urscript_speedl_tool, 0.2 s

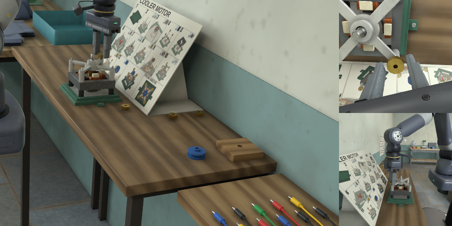R -161 500 1703, 0 100 0, -73 0 68, 35. Camera 1442, 4 37 93, 99 -10 0

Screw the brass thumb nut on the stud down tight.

speedl(in_tool([0.000, 0.001, 0.002, 0.01, 0.00, -0.02]), a=5)
rq_move(252)
